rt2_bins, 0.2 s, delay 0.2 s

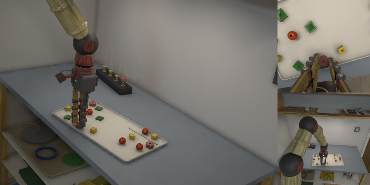R 542 -31 33, 0 1 -100, 11 -99 -1, 24. Base. Camera 134 -1196 691, 43 81 -40, 90 -42 12

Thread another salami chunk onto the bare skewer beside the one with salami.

0 129 130 146 128 128 128 232 128 128 128
